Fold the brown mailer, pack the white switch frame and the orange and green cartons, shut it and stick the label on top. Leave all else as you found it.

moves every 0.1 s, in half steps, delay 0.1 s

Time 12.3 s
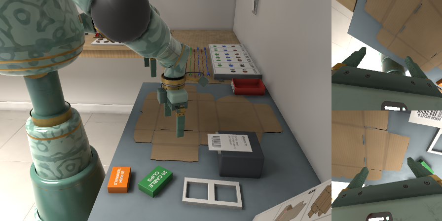C530 R507609415499600500528500404110e486517357 L486598502501600500529500404110e414543492

hold
R500498500 L500498500
Re502504494 Le500510496
Re505510493 Le500516494
L498502499
R500500500
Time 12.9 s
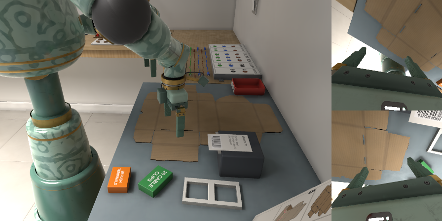C530 R507609415499600500528500404110e487518356 L486598502501600500528500404110e414545491

hold
hold
hold
L500498500
Le499506515
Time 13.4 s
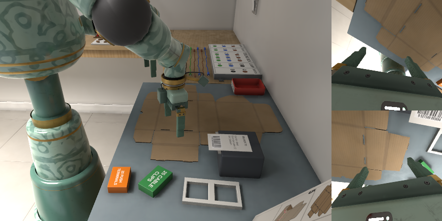C530 R508609415499600500528500404110e487518356 L486598502501600500529500404110e414545491

Le496506533
Le496502533
hold
hold
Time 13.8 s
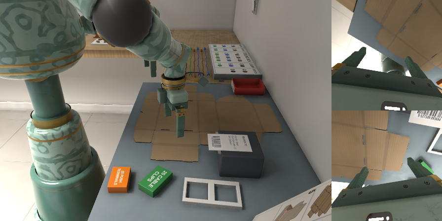C530 R508609415499600500528500404110e487518356 L486598502501600500529500404110e413546496

hold
B500501498
B499506488
L499500502 B497513473
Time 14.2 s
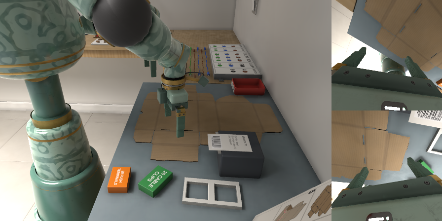C530 R508609415499600500528500404110e487518356 L486598502501600500528500404110e413546497

B495521457
B493528444
B493532436
B493534432
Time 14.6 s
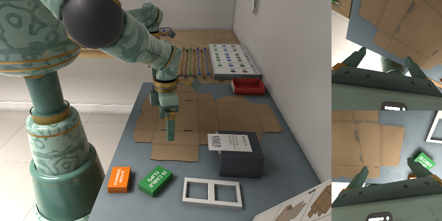C530 R500609411499600500517500401110e473518355 L489598499501600500517500401110e417546503

B493533434
B494529440
B495523452
B496517467
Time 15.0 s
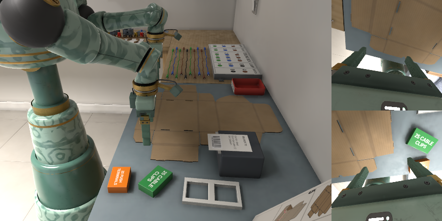C530 R489609407499600500499500400110e450518356 L494598496501600500499500400110e423546513

B498509483
hold
hold
hold
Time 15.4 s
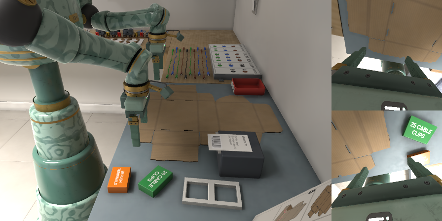C530 R483609405499600500491500400110e442518358 L496598494501600500491500400110e426546516

hold
hold
hold
hold
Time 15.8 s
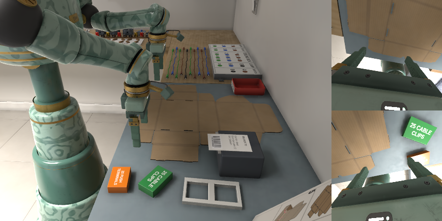C530 R483609405499600500491500400110e442518358 L496598493501600500491500400110e426546516

hold
R499500502500498500500
R500502511500490500500
R505508521501480503500
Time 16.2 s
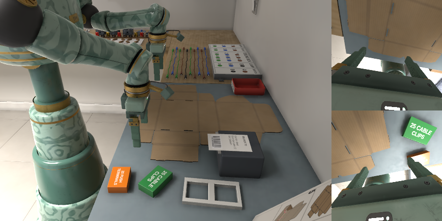C530 R484609405499600500491500400110e443518358 L496598493501600500491500400110e426546516

R509514533503466503500
R511516545503454503500e529504543
R514516554503444503500e534502551
R518514565505436504500e536504563
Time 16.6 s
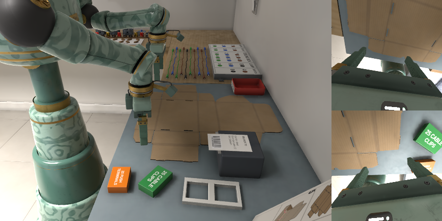C530 R485612412497600501515502401110e446520364 L496598493501600500491500400110e426546516

R521514570506430502500e534502568
R525510571504426500500e535498573
R526506572503424497500e531496576
R529500571504424495500e528492574
